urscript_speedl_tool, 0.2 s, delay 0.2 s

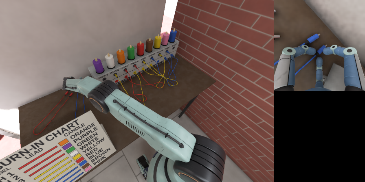R -425 701 561, -14 80 59, 75 -30 59, 24, tips 0 -20 132, 17 10 133, -18 10 133. Base. Head -28 54. Camera 710, 0 81 59, 100 0 0

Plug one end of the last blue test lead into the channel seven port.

speedl(in_tool([0.000, 0.000, 0.000, 0.00, 0.00, 0.00]), a=5)
rq_move(217)
set_thumb([0.000, 0.013, -0.001])
set_index([-0.010, -0.008, 0.000])
set_middle([0.012, -0.005, 0.002])
set_base([0.000, 0.000, 0.00])
set_head([0.00, 0.00])
